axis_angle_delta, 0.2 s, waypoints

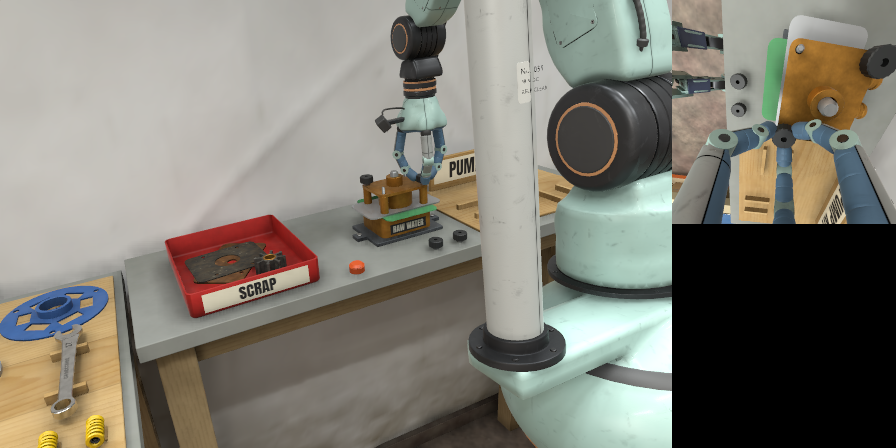R 385 -1 109, -1 0 -100, 93 -36 -1, 19, tips 0 -18 147, 15 9 146, -15 9 146. Base. Camera -411 515 408, 86 -35 -38, -41 -91 -9

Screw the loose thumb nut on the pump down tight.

position: 0.0 0.1 0.0; rotation: 0.00 0.00 -1.00 30.5; gripper: 0.5; thumb: 0.0 2.2 -1.2; index: -2.1 -1.3 -1.4; middle: 2.1 -1.5 -1.5
base: 0.0 0.0 0.0
